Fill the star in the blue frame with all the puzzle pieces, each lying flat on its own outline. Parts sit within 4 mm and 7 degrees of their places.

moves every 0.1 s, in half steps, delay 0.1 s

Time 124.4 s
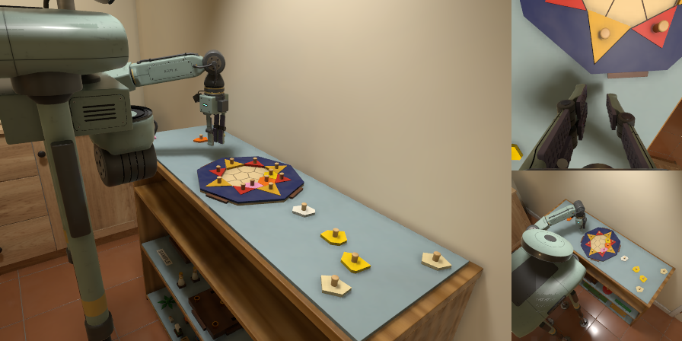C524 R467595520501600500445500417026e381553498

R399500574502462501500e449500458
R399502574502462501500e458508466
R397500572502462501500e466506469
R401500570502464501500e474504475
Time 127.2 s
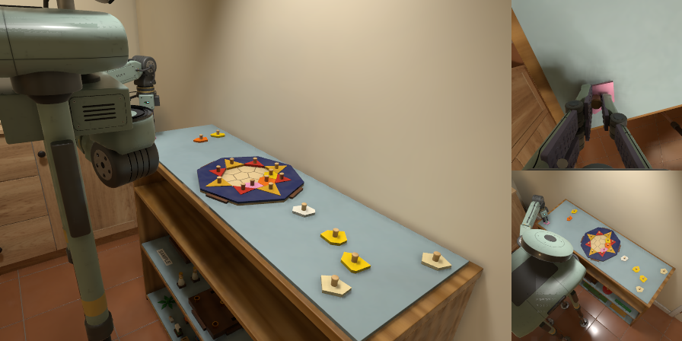C524 R401607567500600500530500405011e365559485

hold
R500486500
R501470498
R509458494
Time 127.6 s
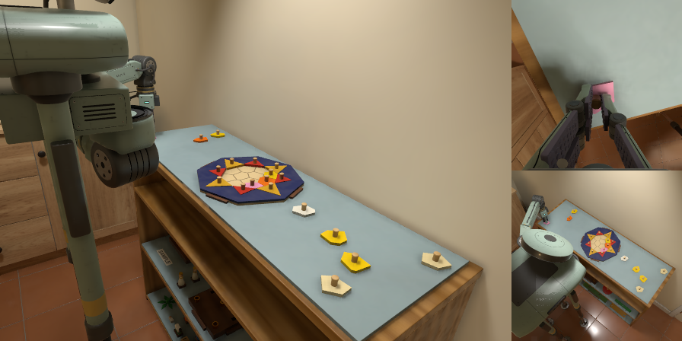C524 R401606567501600500530500405010e365558485

R521454486
R541460473500498500500e505472496
R560470461e502474491
R579484449499498502500e502482494
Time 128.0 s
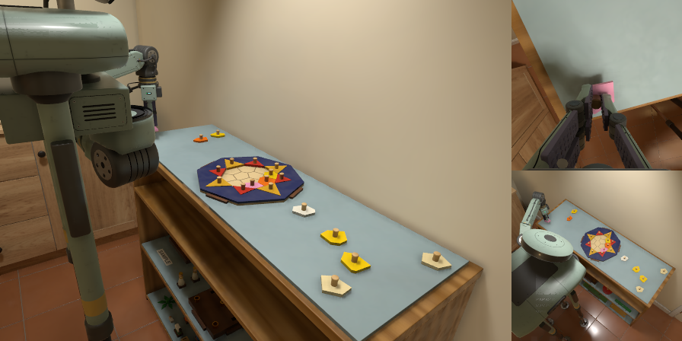C524 R405597564500600500530500405010e366554485

R595496439e504488498
R602500432498498499500e506490502
R602500432498496499500e512486507
R604500433e517486513
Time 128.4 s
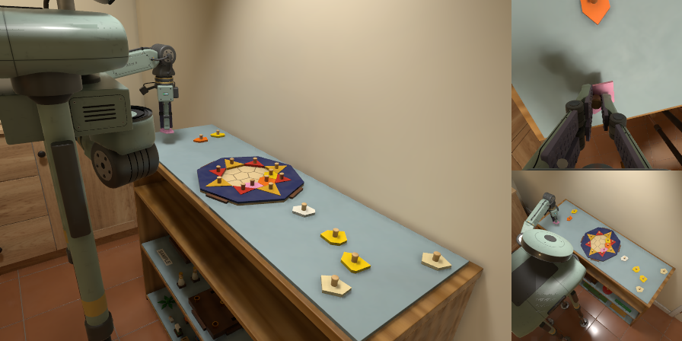C524 R424595552499600500532500405010e367550484

R605500432498498499500e524486518
R604500433498498499500e530482520
R603500435e536482525
R601500434498496499500e542480527
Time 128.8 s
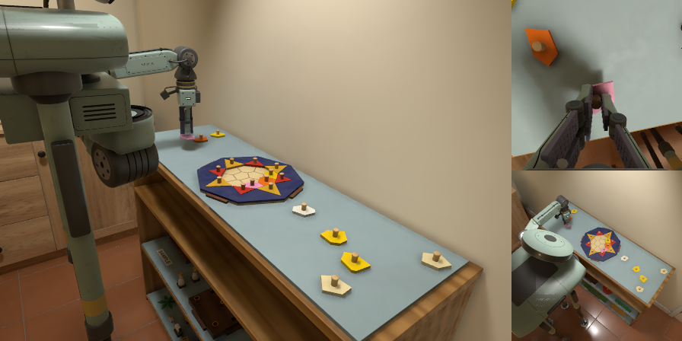C524 R446595537499600500534500406010e372546488

R601500434e548480529
R604500433501498498500e556492538
R604498433501498498500e564512549
R601500434498498499500
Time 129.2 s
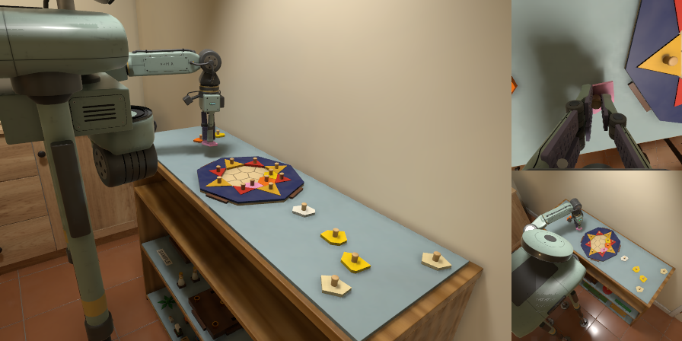C524 R468595523500600500536500407010e382543494

R600500435498498499500
R601500434498496499500e590508544
R600500435e592510540
R589500442e586496526
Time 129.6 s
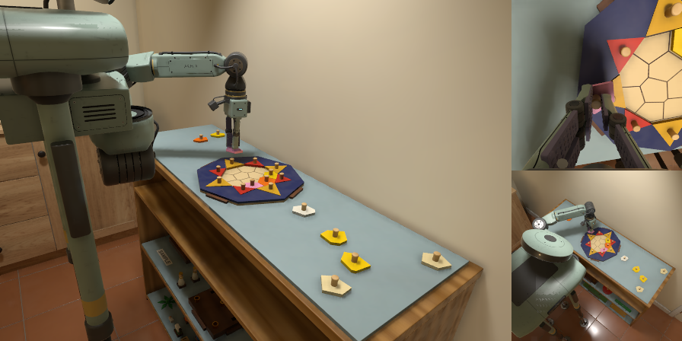C524 R489595508500600500538500407010e400544504

R577500448501498498500
R556502462
R539508475
R525518484e527522513
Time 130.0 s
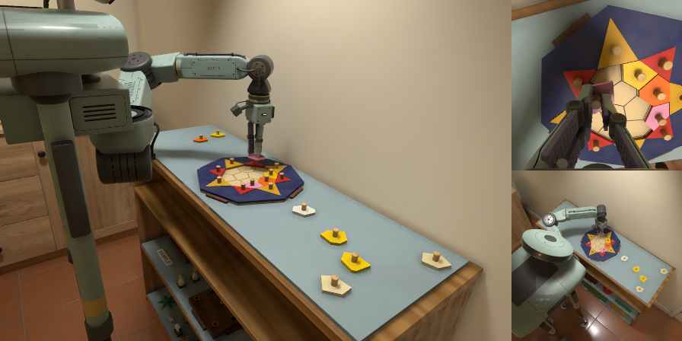C524 R506595497500600500539500408010e416542508

R514528491e519540517
R505532496e509538514
R501528498
R500514500
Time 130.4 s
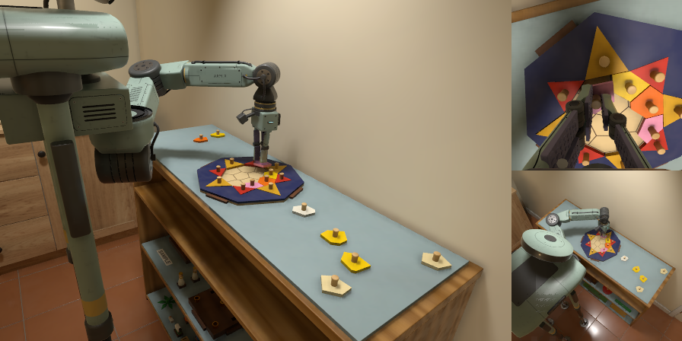C524 R509600495500600500539500408010e421548511

hold
hold
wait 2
R500502500
R500504500500498500500
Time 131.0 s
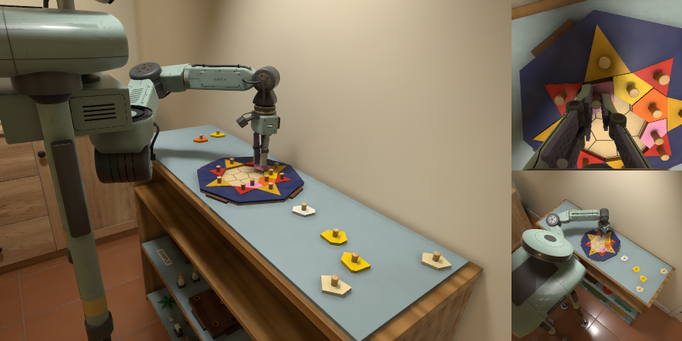C524 R510602495500600500539500408010e421550511

R500506500
R499508502
R502510501
R506510502
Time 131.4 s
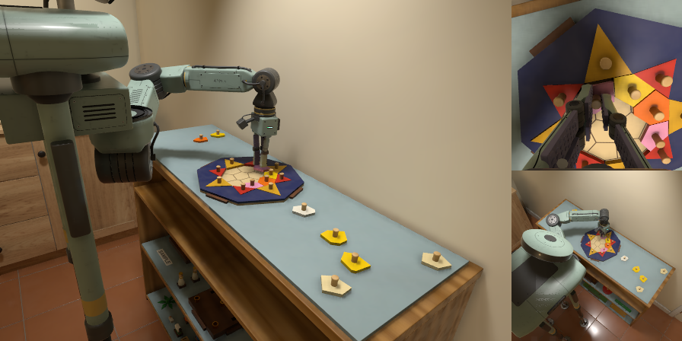C524 R509604495500600500540500408010e421550511

R507508500
R504506501
hold
hold
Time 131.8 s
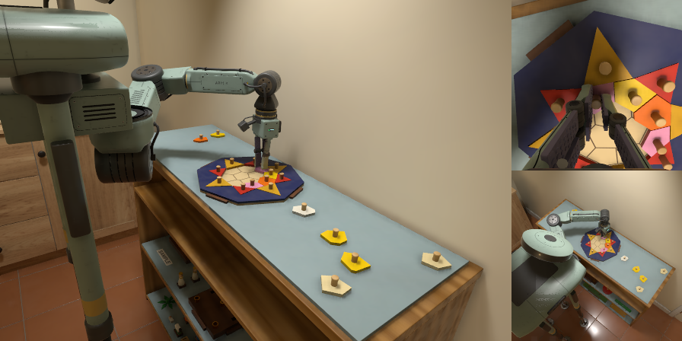C524 R511605495500600500540500408010e422551512

R500502500500502500511
hold
hold
hold
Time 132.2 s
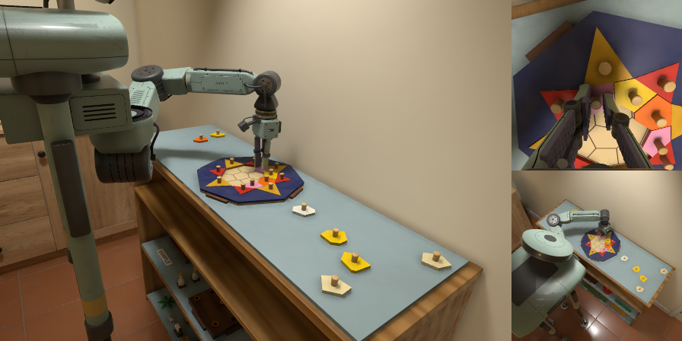C524 R511605495500600500539500408016e422551512

hold
hold
R500494500
R500478500
R501464496500498500500
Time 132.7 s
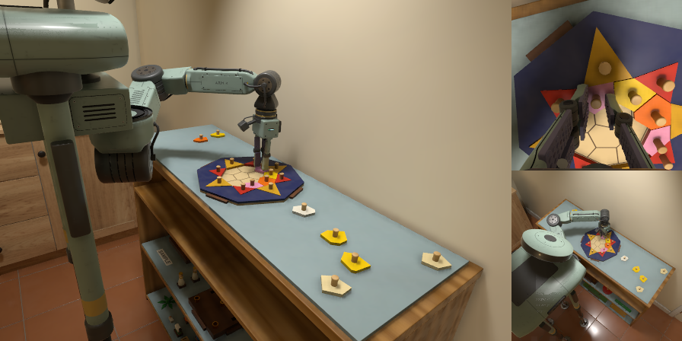C524 R511604495500600500539500408022e422551512

R505458486500496500500e509472492
R513464470500490500504
R523472447500484500500
R531482423499478502500
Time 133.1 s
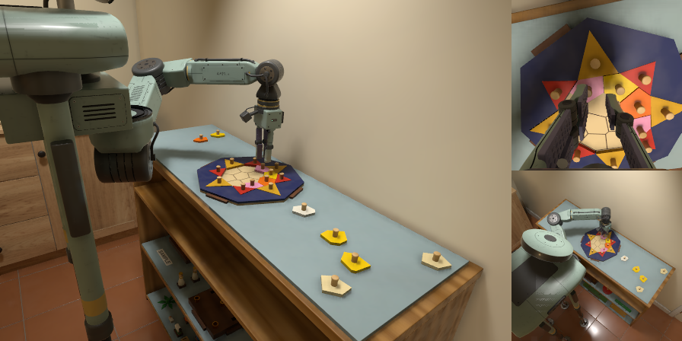C524 R512596491501600500544500410025e423546510

R541492403500472500500e571492496
R548498388500466500500e588496494
R547500385500466500500e597506491
R548500381500464500500e599496482
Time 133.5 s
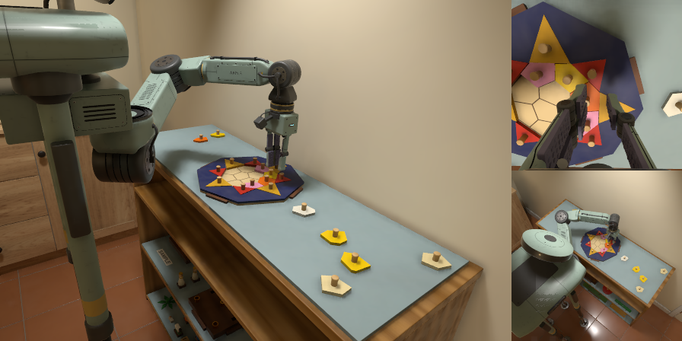C524 R521595470500600500562500422026e438543509

R550502382498464499500e604502476
R549500384498464499500e605502467
R547500385498466499500e608510461
R549500384498466499500e608508451
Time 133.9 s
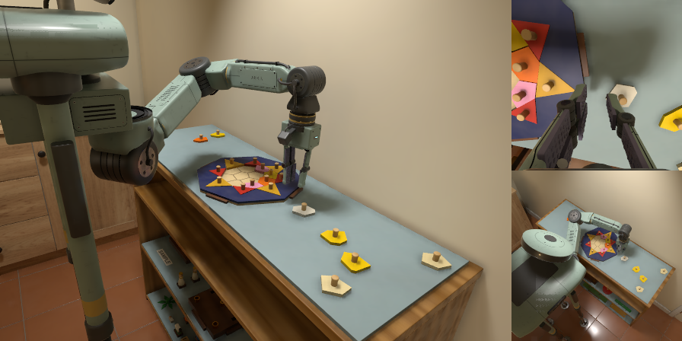C524 R531595444500600500580500440026e460543504

R547500385498464499500e599496440
R547500385500464500500e598506434
R547500382498464499500e597510426
R549502384498466499500e585498419
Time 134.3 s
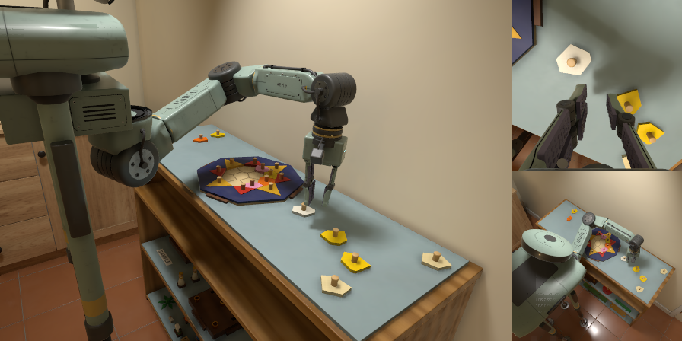C524 R542594419499600500593501463026e483544491

R547500385500466497500e574486410
R545498391500468497500e563486407
R539500406498472499500e549490419
R529502432498478499500
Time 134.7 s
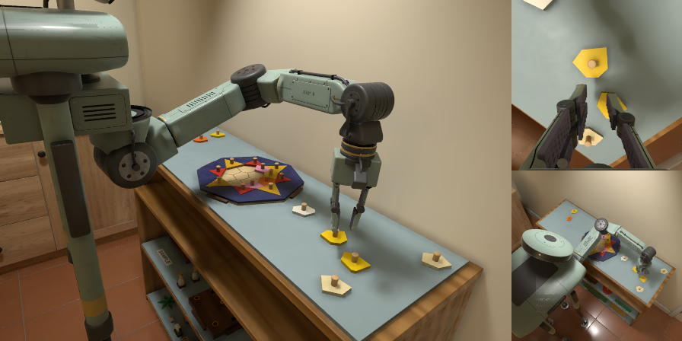C524 R551595395500600500599500486026e500542472

R520502457500486497500
R513502477500492497500
R506502492
hold
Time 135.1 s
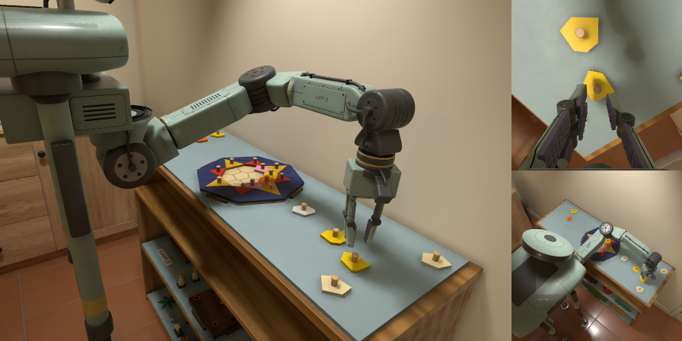C524 R555595387500600500600500496026e505542462

R499500502
hold
hold
R502516501499496502500
R503534500499494502500
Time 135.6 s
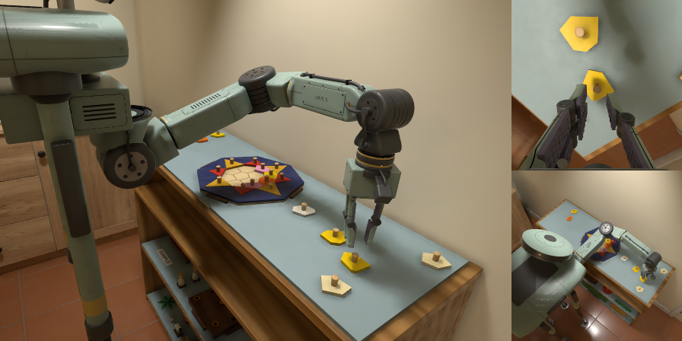C524 R555595387501600500600499495026e505542462

R503546500500496500500
R503546500500498500500
R500536500500498500500
R500520500500500500474e499502502
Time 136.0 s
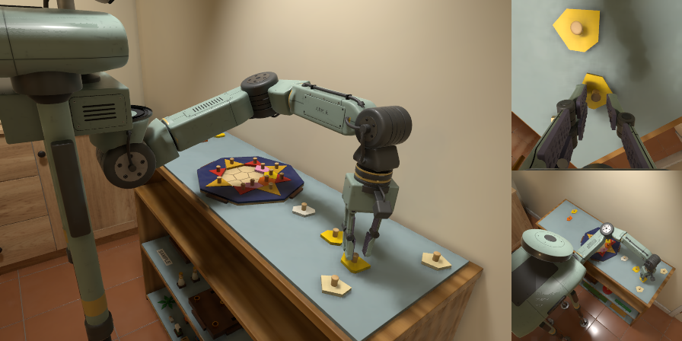C524 R555604387500600500600500499026e506546463

R499510502
hold
R500502500
hold
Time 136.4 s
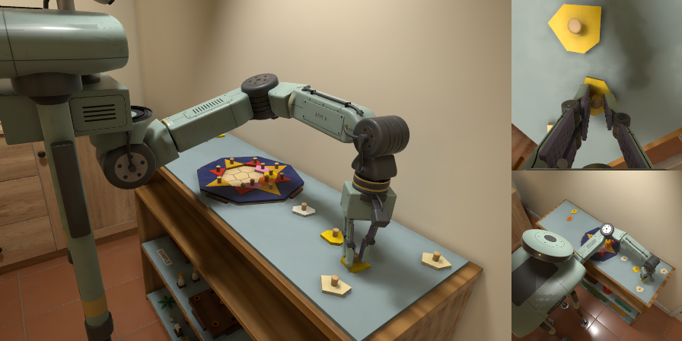C524 R555607387500600500600500499014e506547463

hold
hold
hold
R500486500
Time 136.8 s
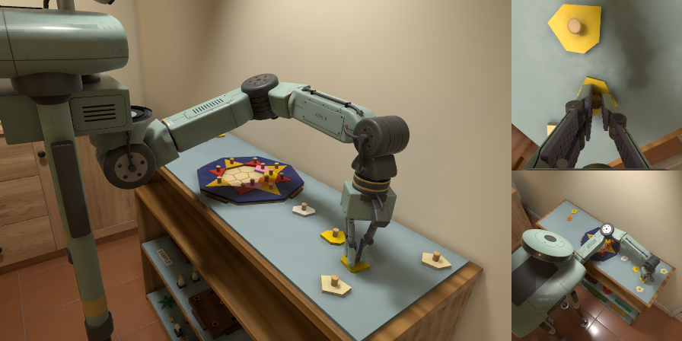C524 R555607387500600500600500499011e506547463

R500470500
R495458506500506500500
R489454514500514500500
R478460529500530500500
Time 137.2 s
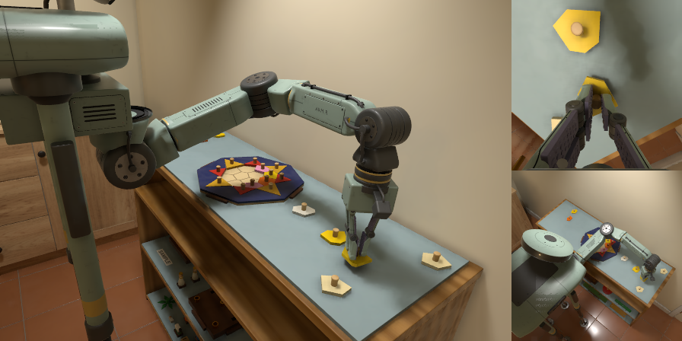C524 R555601387500600500600500497010e506545463

R467472543500544500500e473492542
R456486557500558500500e466500557
R449494567502568501500e461514568
R445500572502572501500e458526571
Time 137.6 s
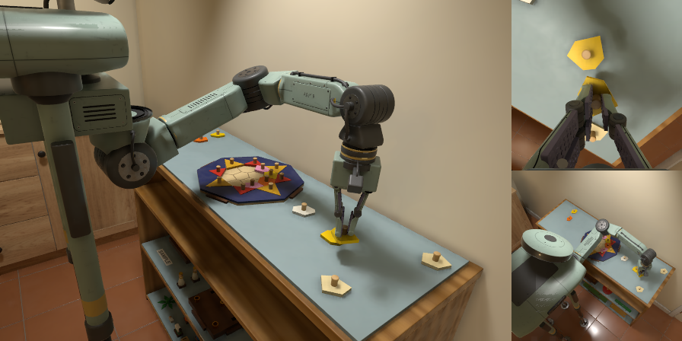C524 R548595396501600500594499467010e500543472

R445502572500574503500e455528569
R445500569500574503500
R444500570502574501500
R445502572502574501500e444532560
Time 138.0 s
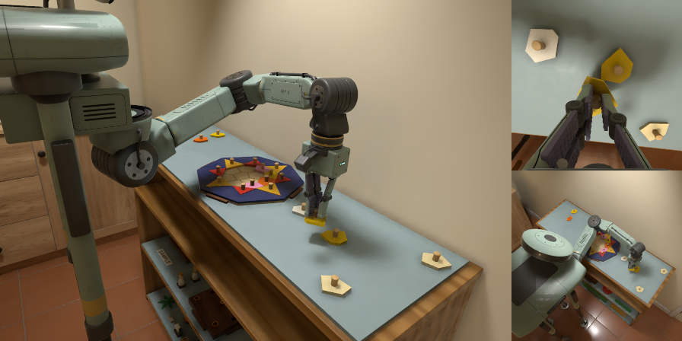C524 R538595409501600500569499427010e490549487

R445502572500574503500e430508555
R445500572500574503500e424504553
R445498572500574500500e417500550
R445500569502574501500e412494543
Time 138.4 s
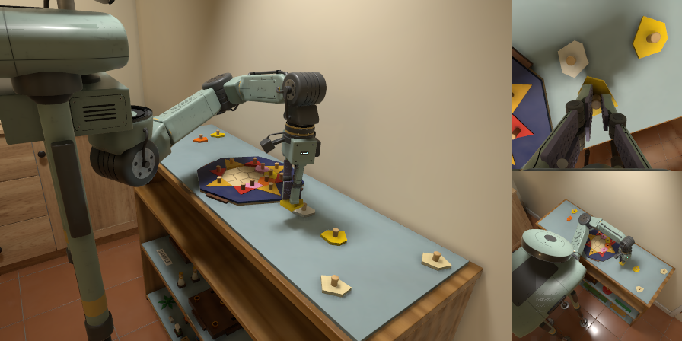C524 R525595426501600500514500401010e475553500

R444502570502574501500e404494540
R444500573502576501500e401496535
R445500572500576503500e400498529
R447500570500574503500e402504523
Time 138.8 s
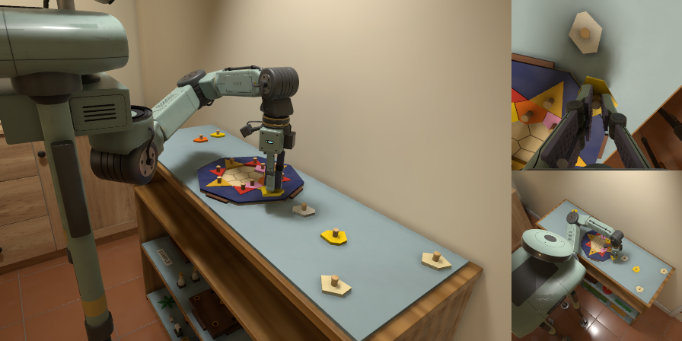C524 R513595442501600500460500408010e455552509

R444500570500574500500e396500514
R444500570500576500500e390496509
R447500570502574501500e398500502
R451500564502568501500e406498494
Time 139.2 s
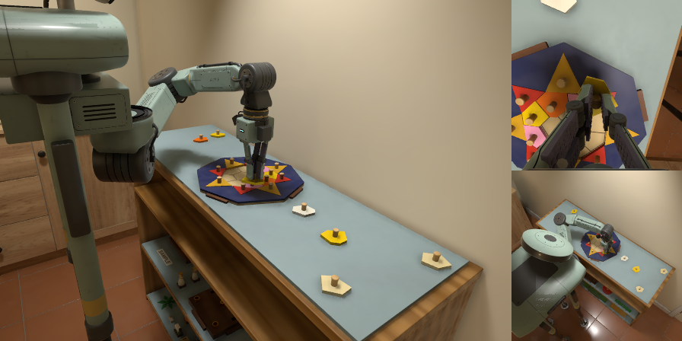C524 R503595455501600500422500437010e432553513

R459500554500558500500e417496490
R470502540500544500500e442498491
R479508527502530501500e460496492
R487520517502518501500e469490491
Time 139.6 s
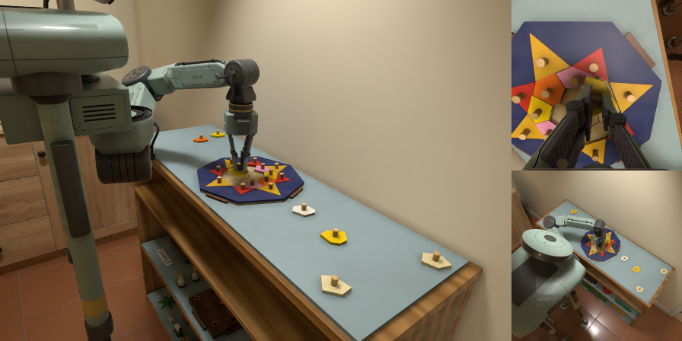C524 R492595468501600499402501481010e415553511

R493528510500510500500e479496494
R496530505500506500500
R499526502
R500516500
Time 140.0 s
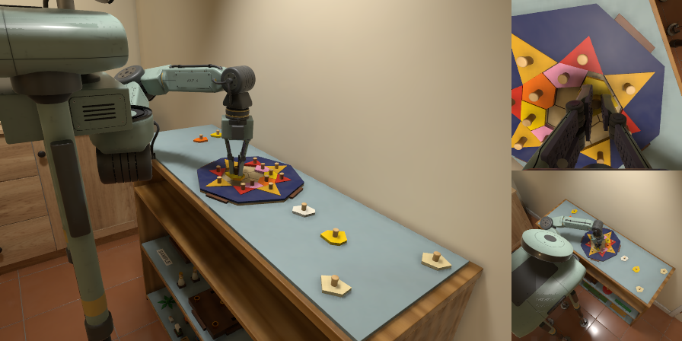C524 R490599471500600500400500491010e410553510

hold
hold
hold
R500502500
R500502500500498500500
